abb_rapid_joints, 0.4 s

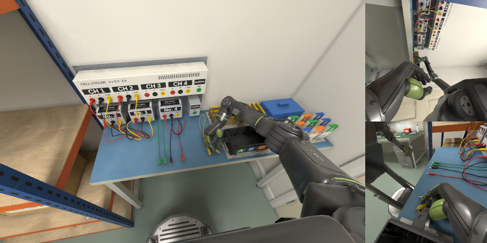R joints 58 29 -69 45 109 -101 -65, 421 -222 19, -64 -8 -76, -3 100 -8, 0, tips 11 39 123, 24 55 125, 6 44 65, -10 41 58, -21 40 52. L joints -45 13 12 76 145 -105 -17, 71 212 47, -6 -75 66, -96 22 15, 10, tips 15 -34 125, 21 -59 126, 4 -59 126, -13 -60 122, -28 -62 109. Torso joints 445. Base. Head -9 49. Camera 98 -12 611, 65 -10 -75, -15 -99 0
T_ROB_R: MoveAbsJ [58.0,29.5,-69.2,45.0,108.7,-100.7,-65.2], vmax, fine, tool0;
T_ROB_R: g_MoveTo 0.0;
T_ROB_R: Set_thumb [11.2,39.3,123.3];
T_ROB_R: Set_index [24.4,55.1,125.4];
T_ROB_R: Set_middle [6.4,43.7,65.5];
T_ROB_R: Set_ring [-9.7,40.7,58.1];
T_ROB_R: Set_little [-21.3,40.2,52.4];
T_ROB_L: MoveAbsJ [-44.6,12.6,12.3,75.7,144.6,-104.6,-17.4], vmax, fine, tool0;
T_ROB_L: g_MoveTo 10.0;
T_ROB_L: Set_thumb [15.1,-34.1,124.6];
T_ROB_L: Set_index [21.0,-58.9,125.6];
T_ROB_L: Set_middle [4.1,-59.3,125.6];
T_ROB_L: Set_ring [-12.5,-60.3,121.8];
T_ROB_L: Set_little [-27.6,-61.8,109.4];
Set_torso [444.8];
Set_base [0.0,0.0,0.0];
Set_head [-8.6,48.6];

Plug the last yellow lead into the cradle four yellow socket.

T_ROB_R: MoveAbsJ [50.5,44.5,-61.2,67.9,116.3,-80.5,-40.4], vmax, fine, tool0;
T_ROB_R: Set_thumb [19.9,49.6,120.0];
T_ROB_R: Set_index [17.4,44.8,121.3];
T_ROB_R: Set_middle [6.4,44.8,62.5];
T_ROB_R: Set_ring [-10.6,42.3,56.0];
T_ROB_R: Set_little [-21.2,40.9,51.6];
T_ROB_L: MoveAbsJ [-44.6,12.6,12.3,75.8,144.6,-104.6,-17.4], vmax, fine, tool0;
T_ROB_L: g_MoveTo 9.8;
T_ROB_L: Set_thumb [15.2,-34.2,124.6];
T_ROB_L: Set_middle [4.1,-59.3,125.7];
T_ROB_L: Set_ring [-12.5,-60.2,121.9];
T_ROB_L: Set_little [-27.5,-61.4,109.4];
Set_base [0.1,-0.1,0.0];
